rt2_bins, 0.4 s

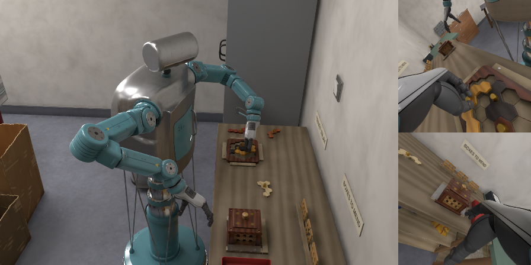R 326 -372 104, 0 0 -100, 100 0 0, 96, tips 15 -12 123, 21 106 124, 4 106 125. L 372 214 42, 0 0 -100, -23 97 0, 7, tips 15 -33 124, 24 -54 125, 7 -55 125. Base. Camera 719 -1371 1136, -30 79 -53, 93 36 0

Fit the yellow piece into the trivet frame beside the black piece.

0 128 128 128 128 128 128 0 128 128 128 128 128 128 128 128 128 129 129 121 128 128 123 244 128 128 128 128 128 128 128 128 128 128 128 128
